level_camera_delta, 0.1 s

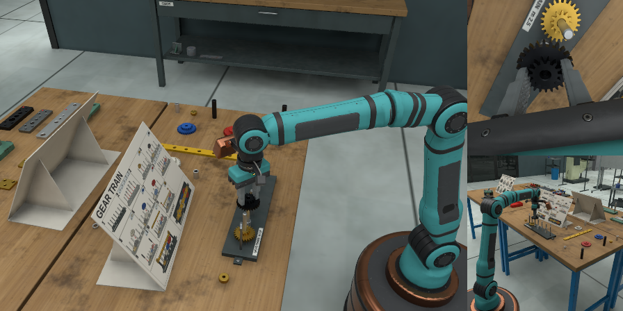R 44 836 911, 0 100 0, -85 0 -53, 39. Base. Camera 1818, 0 60 80, 100 0 0

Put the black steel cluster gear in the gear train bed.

R500524499500500500492
